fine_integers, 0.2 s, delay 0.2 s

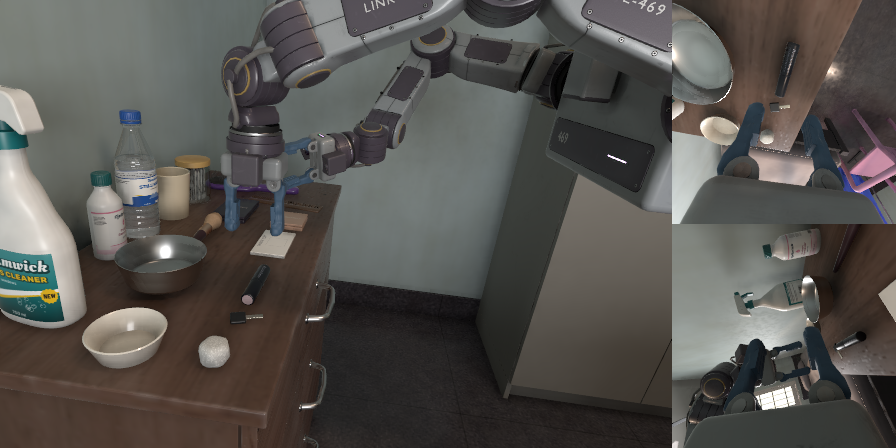R 520 -31 153, 76 62 -19, -9 -19 -98, 43. L 520 119 118, 0 0 -100, -100 -1 0, 43. Camera 380 598 322, 6 -92 -38, -99 -10 9
52042,-3090,15256,-16769,7073,-7026,4284,51995,11876,11769,22291,-22110,2,4283

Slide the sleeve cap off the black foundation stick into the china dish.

51996,-3067,10968,-16767,7074,-7025,4284,52005,11958,7495,22296,-22107,5,4283
